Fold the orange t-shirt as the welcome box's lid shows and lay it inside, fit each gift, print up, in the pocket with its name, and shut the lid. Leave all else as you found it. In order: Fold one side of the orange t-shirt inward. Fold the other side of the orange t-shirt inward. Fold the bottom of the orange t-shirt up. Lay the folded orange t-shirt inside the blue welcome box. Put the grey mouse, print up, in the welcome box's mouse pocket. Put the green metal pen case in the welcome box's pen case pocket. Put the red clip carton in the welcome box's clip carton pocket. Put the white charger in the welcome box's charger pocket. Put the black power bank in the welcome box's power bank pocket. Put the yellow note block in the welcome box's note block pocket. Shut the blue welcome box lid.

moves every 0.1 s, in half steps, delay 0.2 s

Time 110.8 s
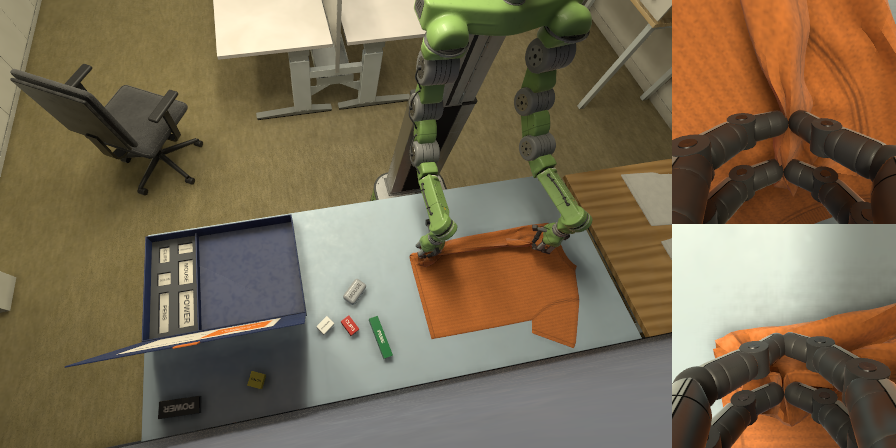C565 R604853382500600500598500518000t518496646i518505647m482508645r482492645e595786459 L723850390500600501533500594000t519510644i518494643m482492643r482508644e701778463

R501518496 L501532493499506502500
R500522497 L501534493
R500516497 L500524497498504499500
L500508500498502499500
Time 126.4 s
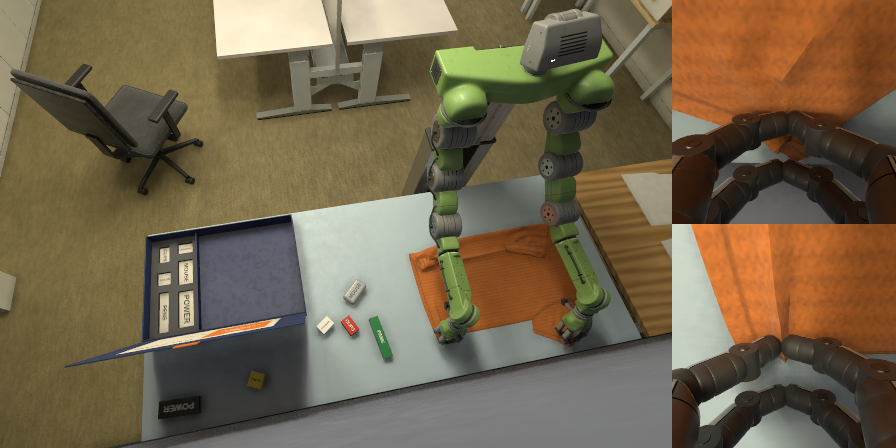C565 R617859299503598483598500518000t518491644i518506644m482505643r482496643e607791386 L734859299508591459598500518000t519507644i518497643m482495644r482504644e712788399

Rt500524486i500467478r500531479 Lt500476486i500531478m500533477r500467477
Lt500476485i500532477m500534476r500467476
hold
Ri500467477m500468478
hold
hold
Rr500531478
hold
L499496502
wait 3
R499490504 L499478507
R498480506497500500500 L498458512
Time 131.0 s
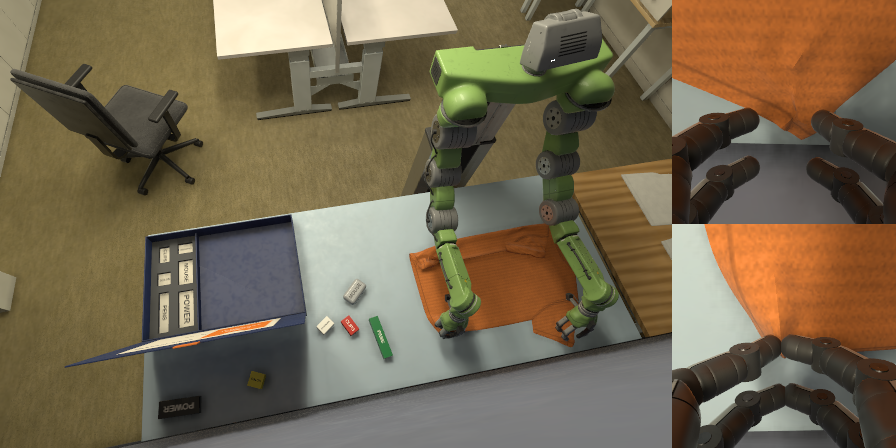C565 R617851303504597478598500518000t518492644i518506644m482505643r482496643e606795394 L732850302507593464598500518034t519526647i518475647m482475647r482525647e711788400

L499514502503500500500t500501500i500498500m500498500r500502500
L499514502t500506500i500493500m500493500r500507500
L499514502t500502500i500498500m500498500r500502500
L500512503t500507500i500493500m500493500r500507500
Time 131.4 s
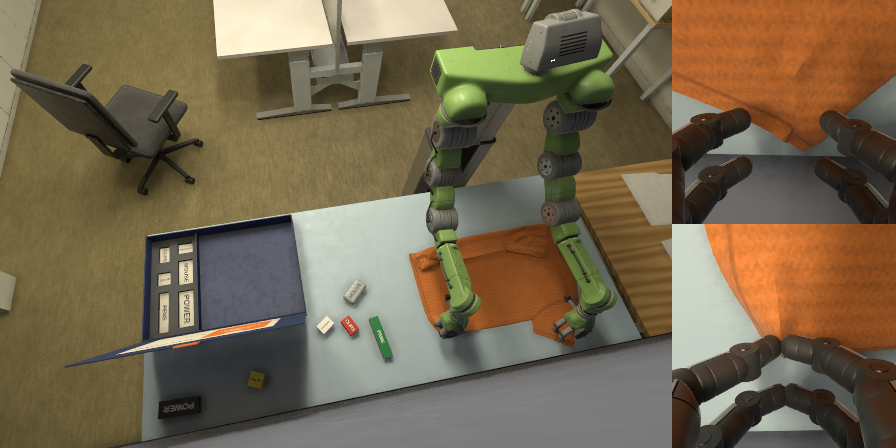C565 R617851303504597478598500518000t518492644i518506644m482505643r482496643e606795394 L732853302506594466598500518044t519530647i518470647m482470647r482530647e711786398

L499510502t500506500i500494500m500494500r500506500
L500508503
L500506503r500503500
L500506503
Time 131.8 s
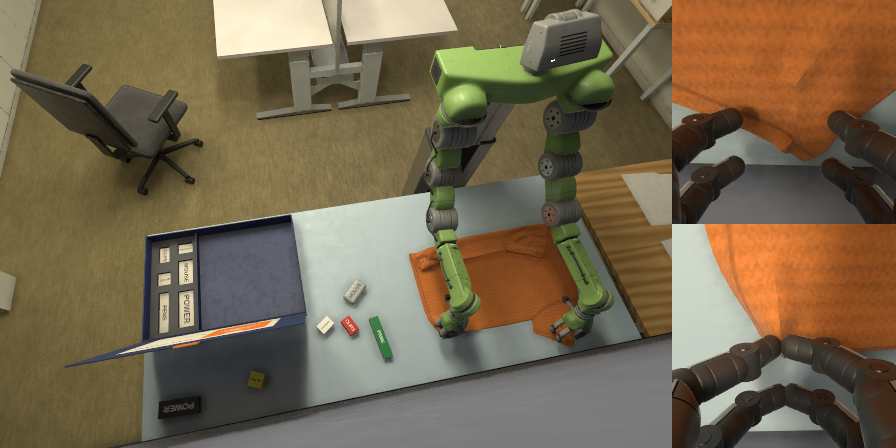C565 R617851303504597478598500518000t518492644i518506644m482505643r482496643e606795394 L732856302506594466598500518058t519538647i518463647m482463647r482537647e711786398

L499508504
L499508502
L499506502
hold
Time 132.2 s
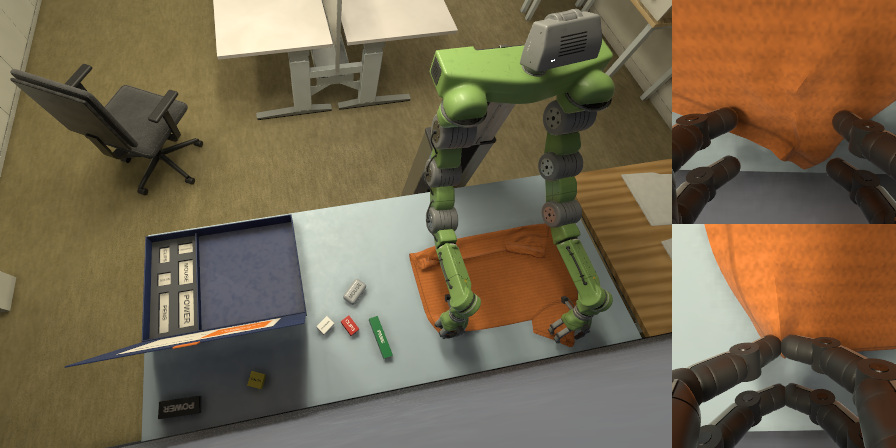C565 R617851303504597478598500518000t518492644i518506644m482505643r482496643e606795394 L732858302506594466598500518061t519539647i518462647m482461647r482539647e711786398

Li500499500
Li500498500
hold
Li500498500
hold
Li500498500
hold
Li500498500
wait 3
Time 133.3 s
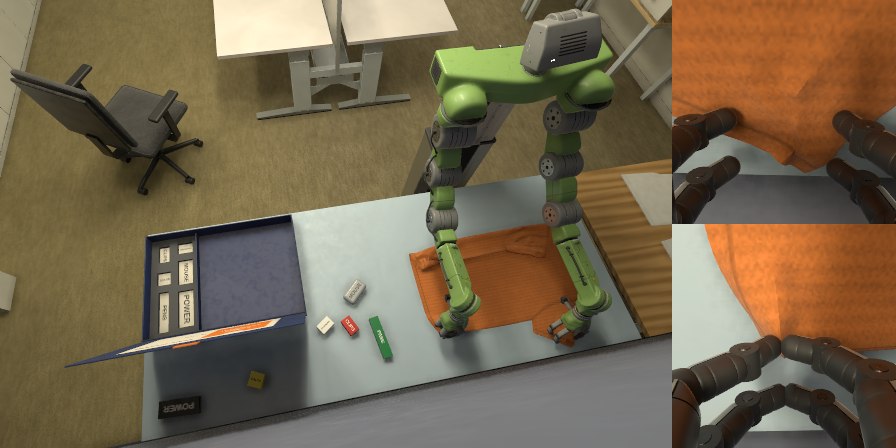C565 R617851303504597478598500518000t518492644i518506644m482505643r482496643e606795394 L732859301506594466598500518062t519539646i518461646m482461647r482539647e711786397

hold
hold
Lt500500499
Li500498501
hold
hold
Lt500500501
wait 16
Lt500498500i500503500m500503500r500497500
Lt500493499i500510499m500510499r500490499
Lt500488498i500517497m500517497r500483497
Lt500489498
Lt500492499i500510499m500509499
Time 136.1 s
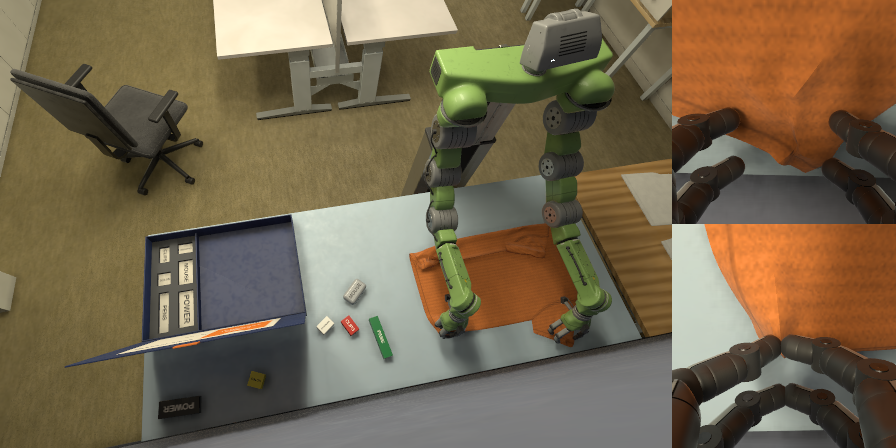C565 R616851303504597478598500518000t518492644i518506644m482505643r482496643e606795394 L732859302506594466598500518047t519532646i518469646m482470646r482530646e711786397

Li500504500m500503500r500497500
Li500501501m500500501r500500501
Lt500503501i500496501m500495501r500505501
Lt500507502i500491502m500490502r500509502
Lt500508502i500490502m500490502r500510502
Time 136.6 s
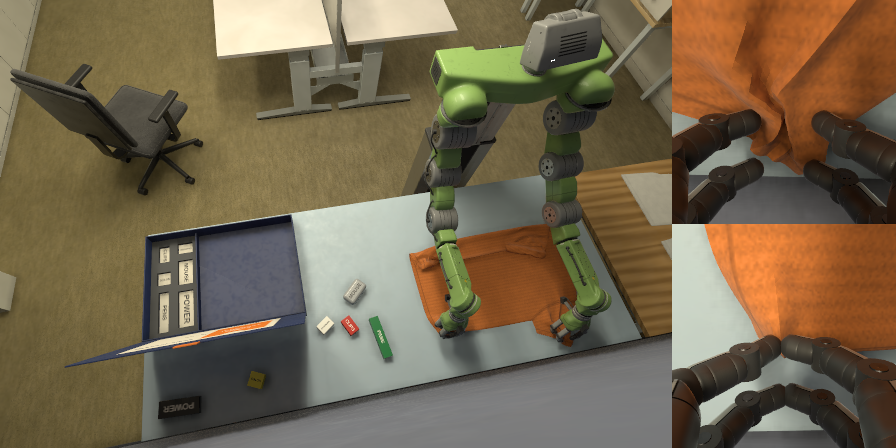C565 R617851303504597478598500518000t518492644i518506644m482505643r482496643e606795394 L732859302506594466598500518032t519525645i518477645m482478645r482522645e711786397

Lt500506501i500491501m500493501r500507501
Lt500504500i500493501
Li500494501
hold
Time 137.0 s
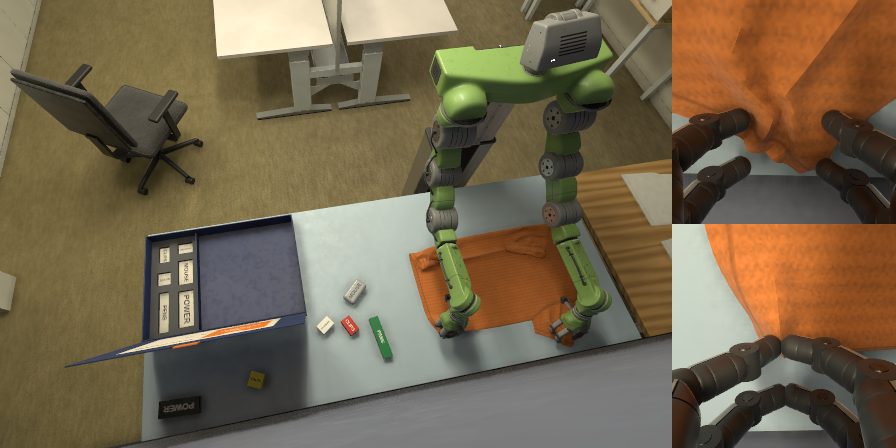C565 R617851303504597478598500518000t518492644i518506644m482505643r482496643e606795394 L732859302506594466598500518048t519533647i518469646m482468647r482532647e711786397

Lt500497500i500502500m500504500r500496500
Lt500491499i500512498m500512498r500488498
Lt500485497i500521495m500520495r500480495
Lt500485496i500521494m500519494r500481494
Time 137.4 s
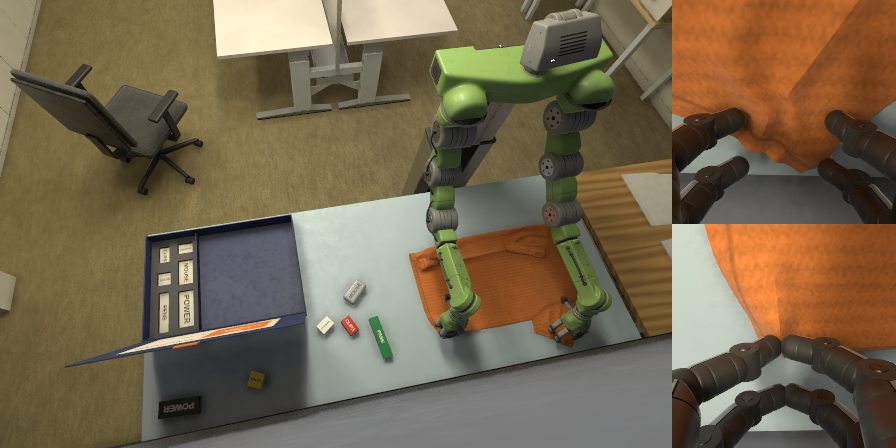C565 R617851303504597478598500518000t518492644i518506644m482505643r482496643e606795394 L732859302506594466598500518045t519531647i518470646m482472646r482529646e711786397

Lt500491498i500512498m500511498r500489498
Lt500497500i500503501m500502501r500498501
Lt500500501i500498502m500498502r500502502
Lt500504502i500493503m500493503r500507503
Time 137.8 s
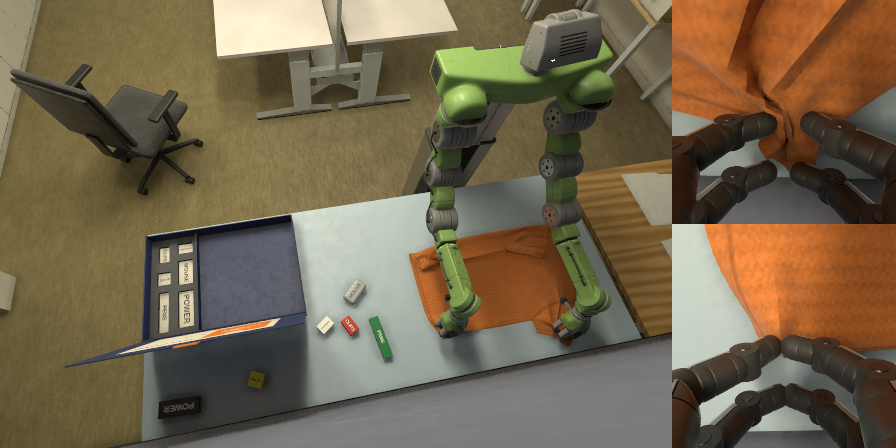C565 R617851303504597478598500518000t518492644i518506644m482505643r482496643e606795394 L732859302506594466598500518013t519517644i518488643m482488643r482512642e711786397

Lt500508502i500488503m500488503r500512503
Lt500509502i500487503m500487503r500513503
Li500488502
Li500490502
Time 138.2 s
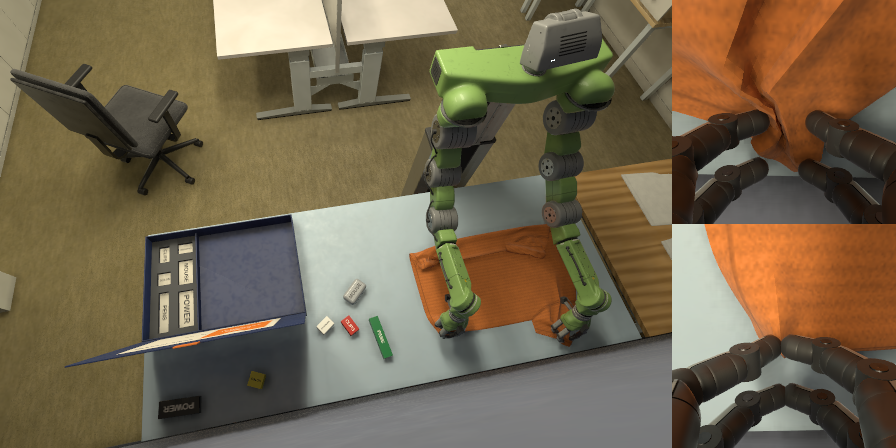C565 R617851303504597478598500518000t518492644i518506644m482505643r482496643e606795394 L732859302506594466598500518029t519524646i518479645m482477646r482523646e711786397

Li500492501
Li500493501
Lt500498500i500501500m500504499r500496499
Lt500493498i500510498m500511497r500489497
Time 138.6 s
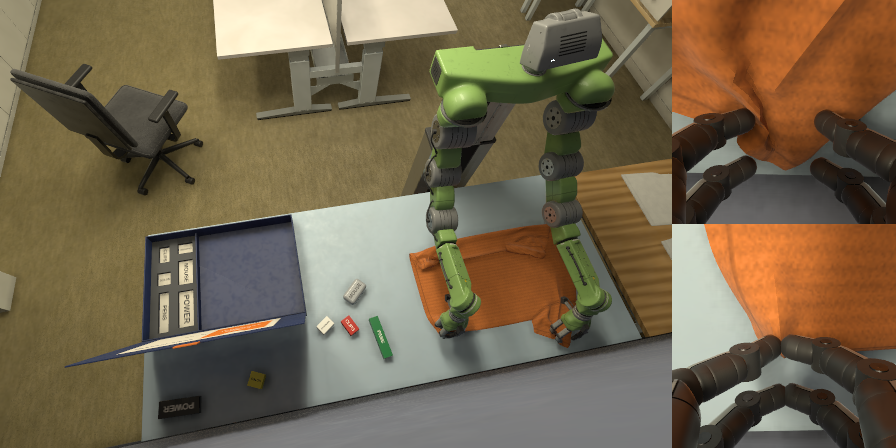C565 R617851303504597478598500518000t518492644i518506644m482505643r482496643e606795394 L732859301506594466598500518038t519527647i518473646m482473647r482527647e711786397

Lt500488497i500518496m500518495r500483495
Lt500488497i500518495m500516495r500484495
Lt500491497i500514496m500512496r500488496
Lt500496500i500505500m500504500r500496500
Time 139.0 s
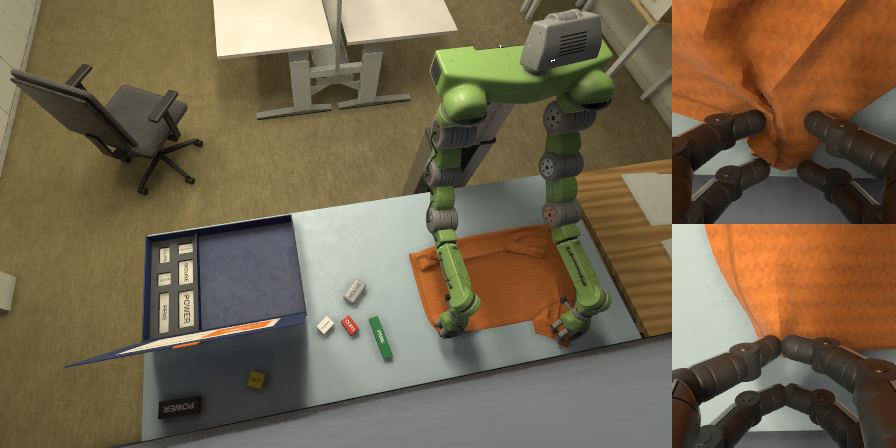C565 R616851303504597478598500518000t518492644i518506644m482505643r482496643e606795394 L732859302506594466598500518013t519516644i518487643m482489643r482512642e711786397

Lt500499501i500500502m500500502r500500502
Lt500504502i500494503m500494503r500506503
Lt500507503i500490504m500489504r500511504
Lt500508502i500489503m500488503r500512503
Lr500508502
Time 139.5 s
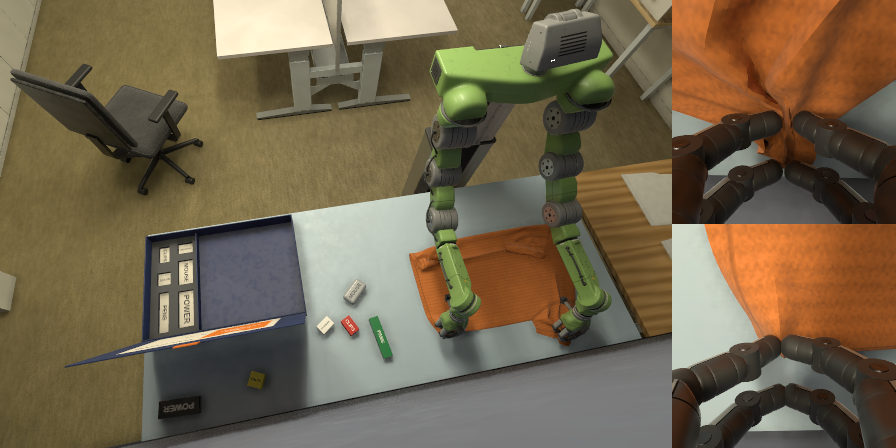C565 R617851303504597478598500518000t518492644i518506644m482505643r482496643e606795394 L732859302506594466598500518007t519513644i518490643m482491643r482509643e711786397

Lt500504501i500494501
Lt500501500i500499500m500501500r500499500
Lt500495499i500507498m500508498r500493498
Lt500489496i500514495m500515495r500485495
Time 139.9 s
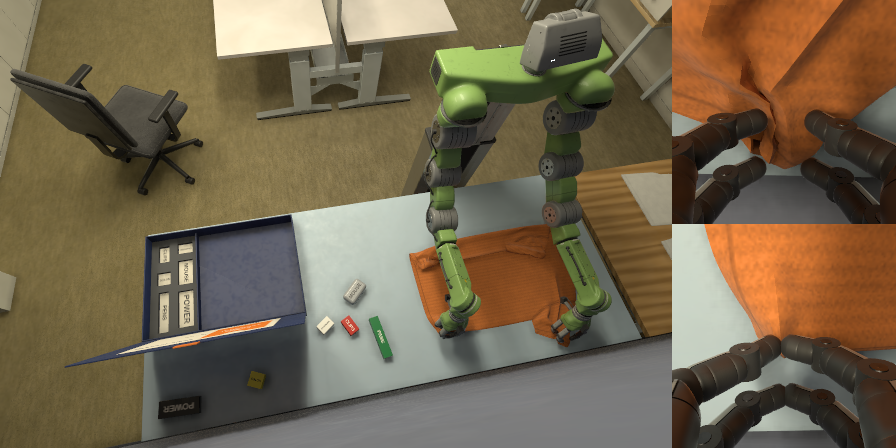C565 R617851303504597478598500518000t518492644i518506644m482505643r482496643e606795394 L732859302506594466598500518024t519521646i518481646m482480646r482520646e711786397

Lt500486495i500519493m500519493r500481493
Lt500486494i500520491m500519491r500480491
Lt500492498i500512496m500511496r500489496
Lt500496500i500506499m500505499r500495499
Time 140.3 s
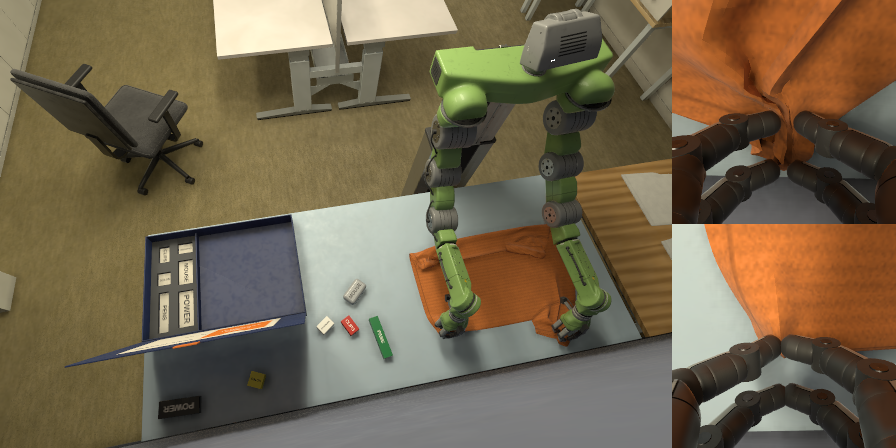C565 R617851303504597478598500518000t518492644i518506644m482505643r482496643e606795394 L732859302506594466598500518002t519511643i518493642m482493642r482507642e711786397

Lt500498501i500502501m500501501r500499501
Lt500499501i500500501m500500501r500500501
Li500499501m500499501r500501501
Lt500500501i500499501m500499501r500502501
Li500498501m500498501r500502501
Li500498501m500498501r500502501
Lt500497499i500505499m500505499r500495499
Lt500487494i500518492m500518492r500482492
Lt500478487i500531481m500531481r500470481
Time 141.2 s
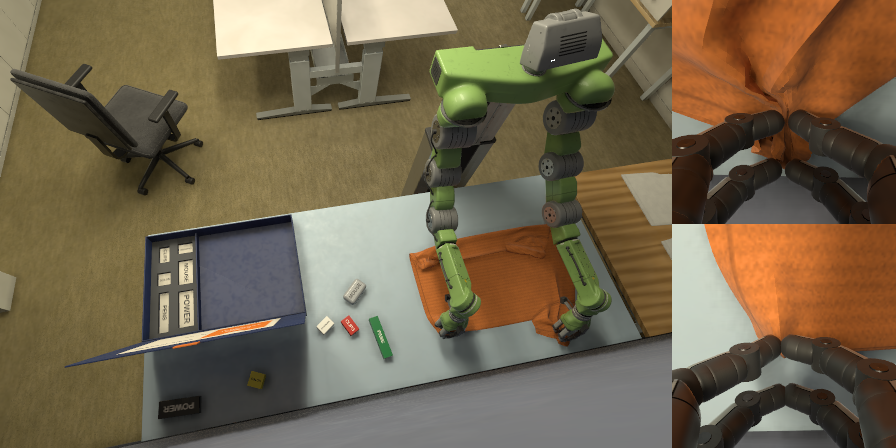C565 R617851303504597478598500518000t518492644i518506644m482505643r482496643e606795394 L732859302506594466598500518001t519510646i518493645m482492645r482508645e711786397

Lt500474484i500535475m500534476r500466476
L499494504t500474484
L498476509r500467477
L498460512
L497458513
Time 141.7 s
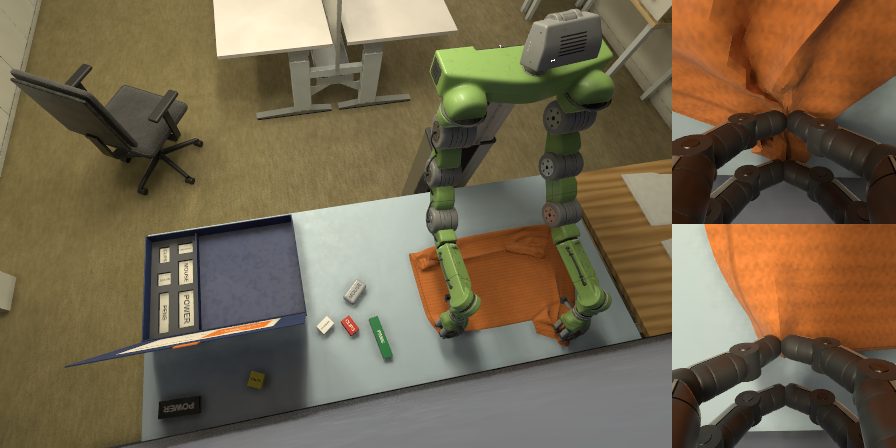C565 R617851303504597478598500518000t518492644i518506644m482505643r482496643e606795394 L732858302506594466598500518000t519508645i518494644m482496643r482505643e711787398

L499466514
L497472516
L497470516
L496470517
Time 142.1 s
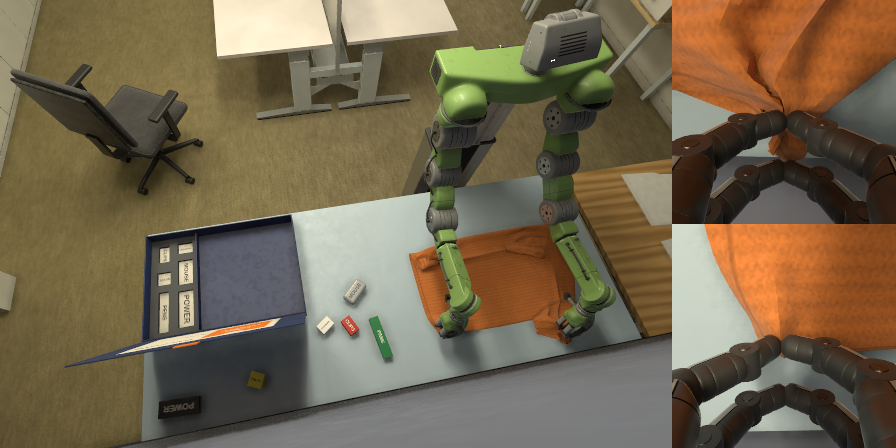C565 R616851303504597478598500518000t518492644i518506644m482505643r482496643e606795394 L732850304506594466598500518000t519508645i518494644m482496643r482505643e710789402

L497468523
L496466527
L495466525
L497480516
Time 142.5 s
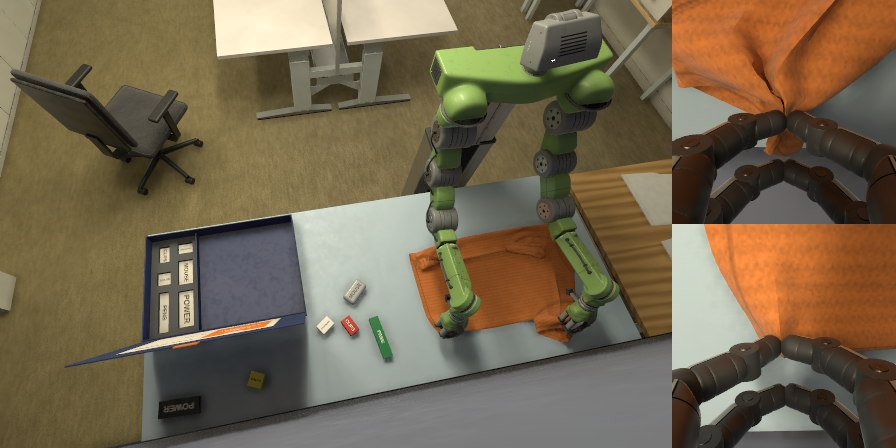C565 R617851303504597478598500518000t518492644i518506644m482505643r482496643e606795394 L731844308506594466598500518000t519508645i518494644m482496643r482505643e710791406

hold
hold
hold
hold
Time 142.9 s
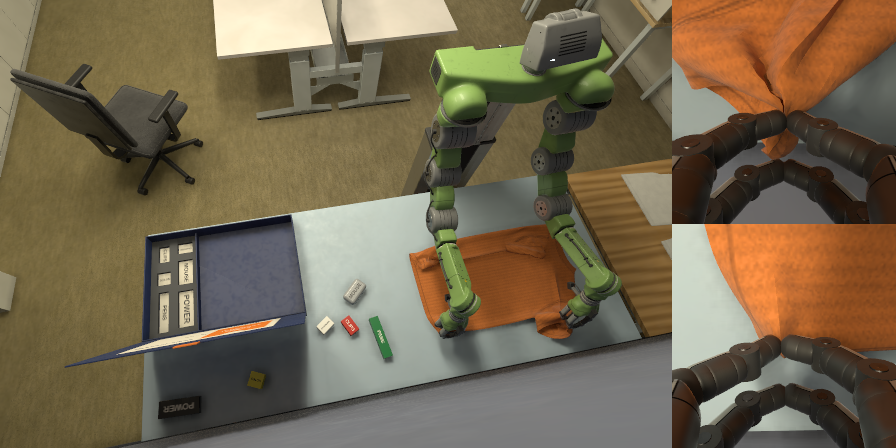C565 R616851303504597478598500518000t518492644i518506644m482505643r482496643e606795394 L730841311506594466598500518000t519508645i518494644m482496643r482505643e709792407

hold
hold
hold
hold
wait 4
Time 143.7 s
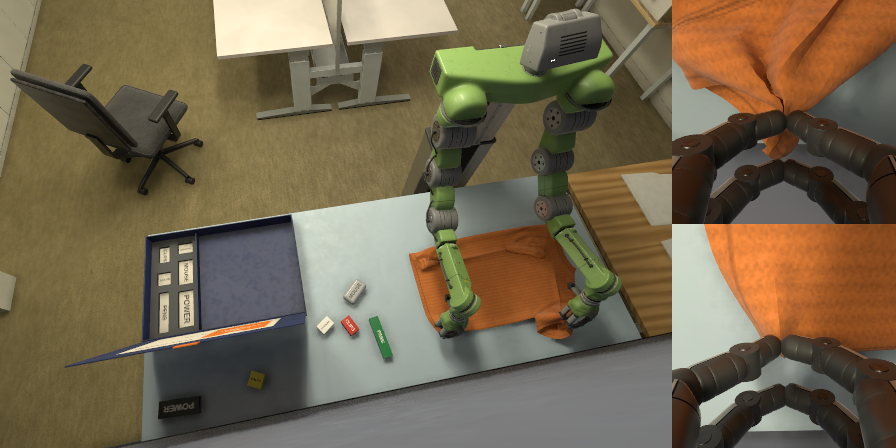C565 R617851303504597478598500518000t518492644i518506644m482505643r482496643e606795394 L730841311506594466598500518000t519508645i518494644m482496643r482505643e709792407

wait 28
R498488512497500500500 L497482516
R496478520494500498500 L495466532
R495474525491500498500 L492456542
R494474526491500498500 L492456548
R496476527493500499500 L491458552
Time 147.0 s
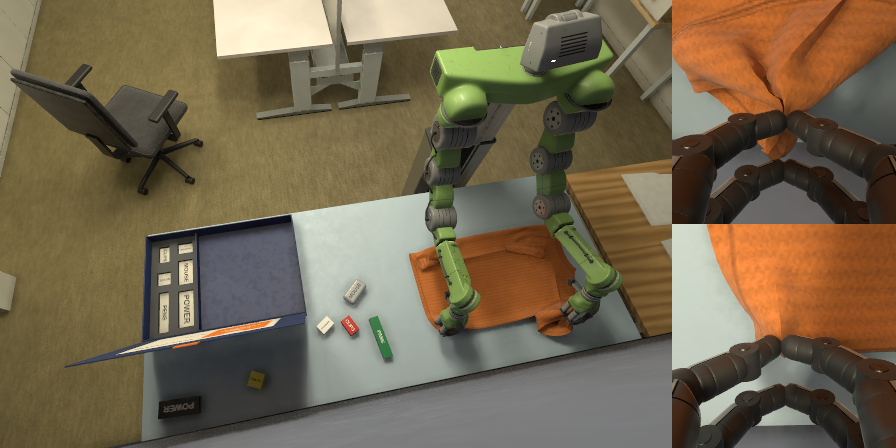C565 R616848305505597475598500518000t518492644i518506644m482505643r482496643e605797396 L730837314506594466598500518000t519508645i518494644m482496643r482505643e709793409

R495478529491500498500 L492460555500500500500
R495480529491500498500 L491462559
R492482532491500498500 L490464564500500500500
R492484535488500498500 L488472565500500500500
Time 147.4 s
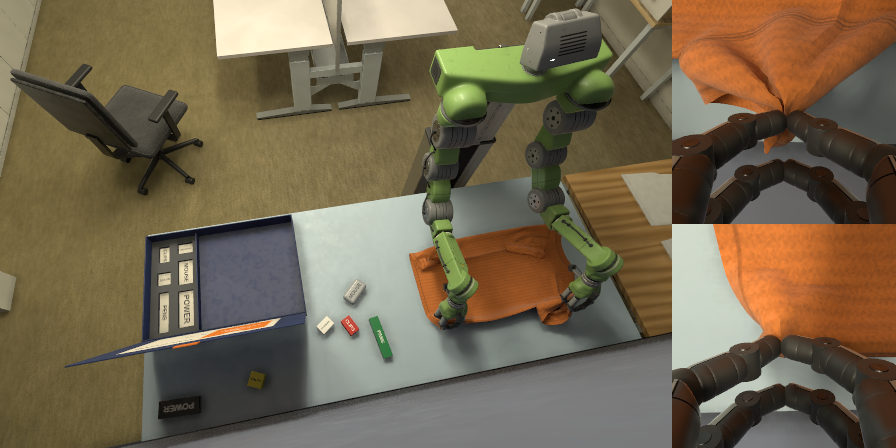C565 R615843311506595468598500518000t518492644i518506644m482505643r482496643e604801406 L728828327507594465598500518000t519508645i518494644m482496643r482505643e707797419

R492488535488500498500 L489480568
R492494535488500498500 L487492570500500500500
R494500533488500498500 L489506568
R495508535490500497500e497506529 L488518565e488526560
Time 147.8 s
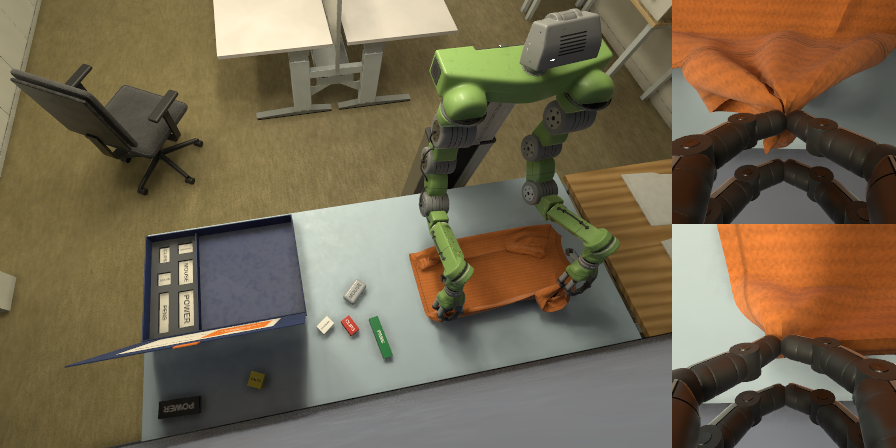C565 R613840318507592461598500518000t518492644i518506644m482505643r482496643e603804416 L725824340507593464598500518000t519508645i518494644m482496643r482505643e705800430

R494512533490500497500e495510550 L490524564500500500500
R494514533488500498500e496512553 L491530562
R493516531490500500500 L491534559
R494516526491500498500 L490536554
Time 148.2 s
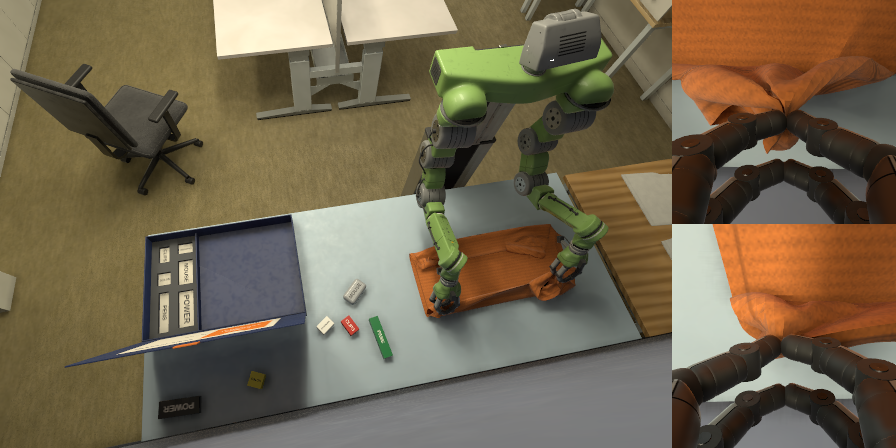C565 R612842324509588454598500518000t518492644i518506644m482505643r482496643e602807428 L723828353507593464598500518000t519508645i518494644m482496643r482505643e702805443

R495518525491500498500 L492536548500500500500
R495518522493500499500 L493538543
R495518522493500499500 L494538539
R496516517 L494536533
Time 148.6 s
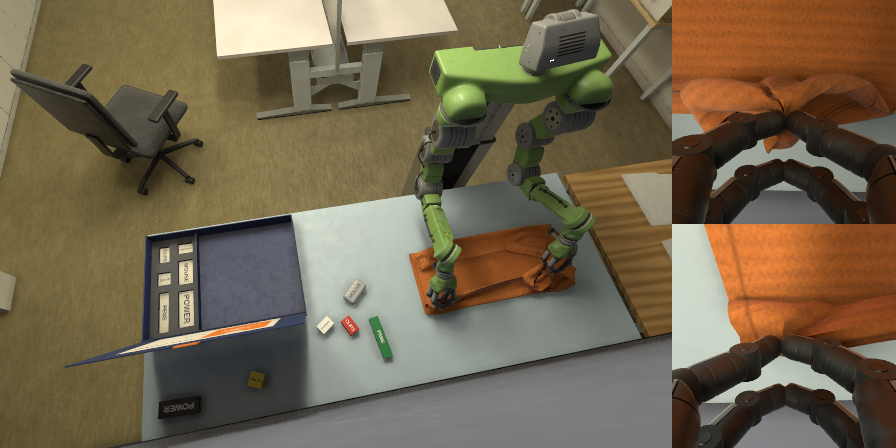C565 R611846329509586449598500518000t518492644i518506644m482505643r482496643e601808436 L721836363507593464598500518000t519508645i518494644m482496643r482505643e699807455

R497516516496500499500 L493532531
R497514513496500499500 L496530527
R499514514496500499500 L497528523
R498512512496500499500 L496528520
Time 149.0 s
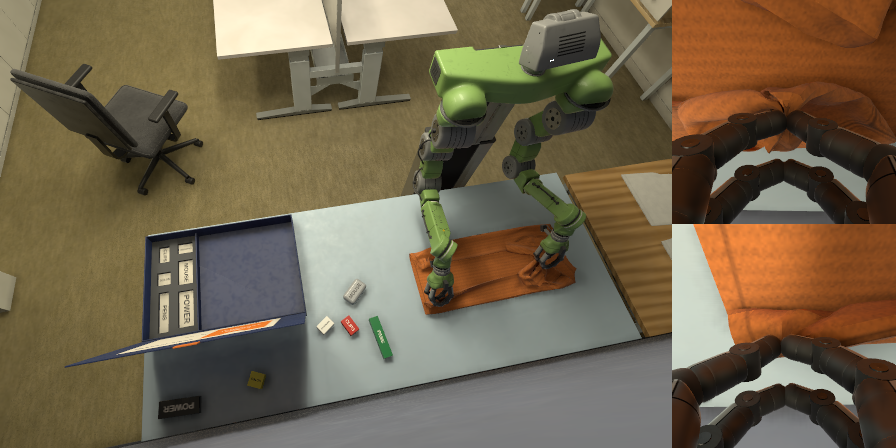C565 R611849332510584446598500518000t518492644i518506644m482505643r482496643e601809441 L720843369507593464598500518000t519508645i518494644m482496643r482505643e697808461

R498512509 L496526517497500500500
R498512509497500500500 L497526516
R498514509497500500500 L499526514
R499516507 L497534513
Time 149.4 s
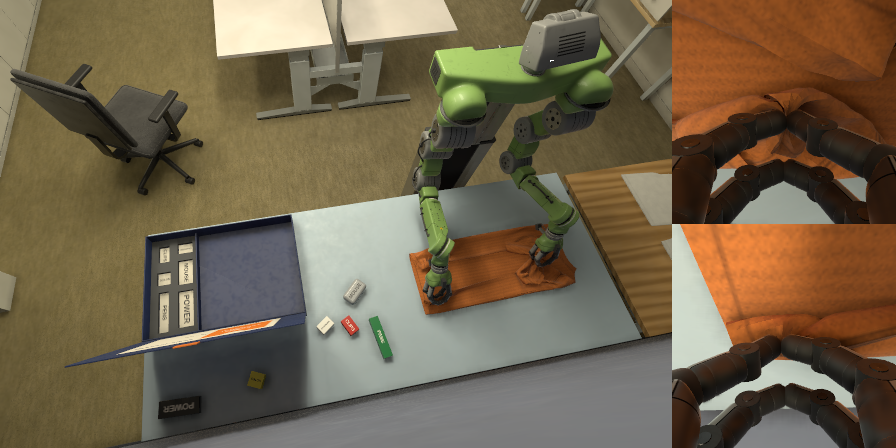C565 R610852334510583445598500518000t518492644i518506644m482505643r482496643e601809445 L719848373507593463598500518000t519508645i518494644m482496643r482505643e695808467

R499518507498500499500 L498538512
R499514504 L499528507
hold
hold
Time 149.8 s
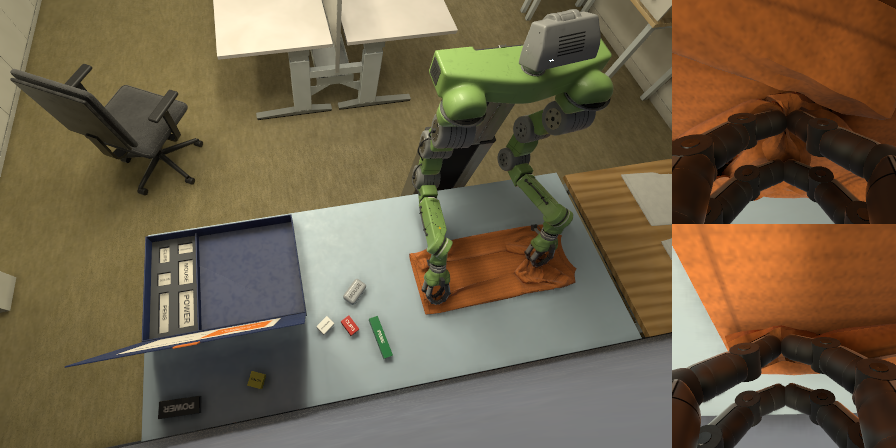C565 R610855335510582444598500518000t518492644i518506644m482505643r482496643e601809447 L719856375507593463598500518000t519508645i518494644m482496643r482505643e694808471

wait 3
R502498501
hold
R500498500
hold
hold
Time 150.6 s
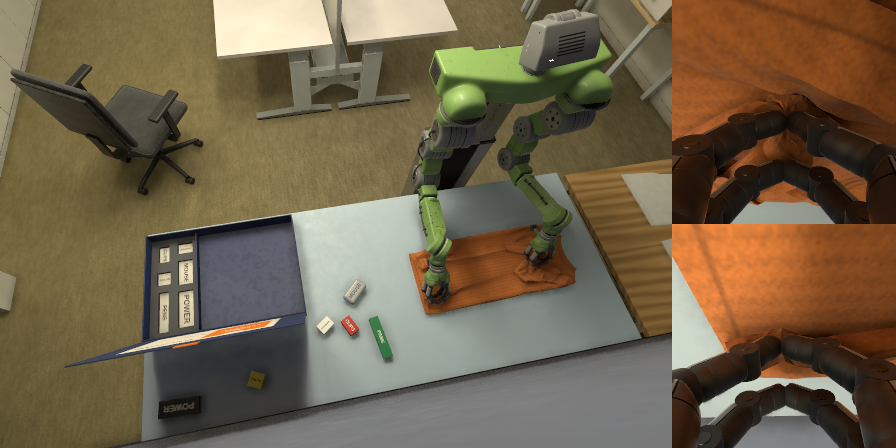C565 R610856335510582443598500518000t518492644i518506644m482505643r482496643e601809447 L719856375507593463598500518000t519508645i518494644m482496643r482505643e694808472

Rt500523487i500469479m500470480r500530480 L499500502
Rt500519490i500474484m500475485r500525485 Lt500479488i500529481m500527483r500473483
Rt500517492i500477487m500478488r500522488 Lt500491496i500512494m500510495r500489495
Rt500513494i500482490m500482491r500517491 Lt500503501i500496501m500494502r500505502
Rt500504498i500494497m500495498r500505498 Lt500505502i500492502m500491503r500508503
Rt500497501i500505502m500505502r500494502 Lt500505501i500491502
Rt500495502i500508503m500507503r500491503 Li500494502
Rt500491502i500512503m500509502r500490502 Lt500504500i500496500m500496500r500505500
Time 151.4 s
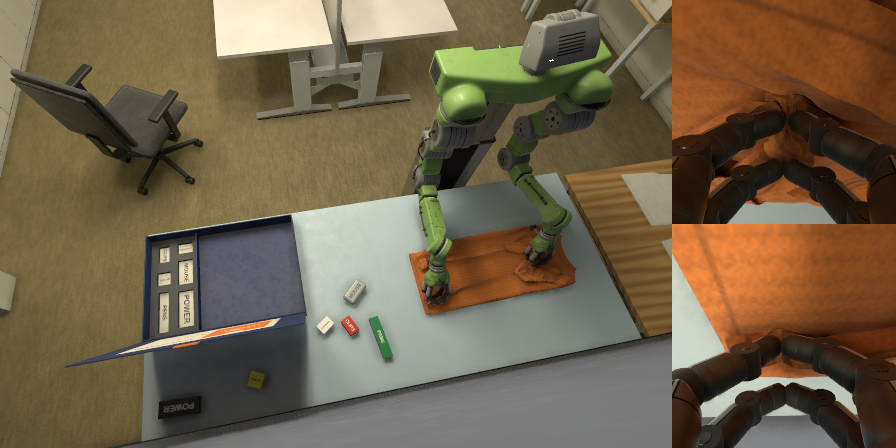C565 R610856335510582443598500518000t518491645i518506644m482506644r482495644e601809447 L719856375507593463598500518003t519511646i518491645m482491645r482509645e694808472

Rt500494501i500508501 Li500498500
Ri500504500 Lt500502500
Rm500503500r500498500 Lt500501500i500498500m500497500r500502500
Rt500498500i500502500m500504500r500497500 Lt500503500i500496500m500496500r500503500
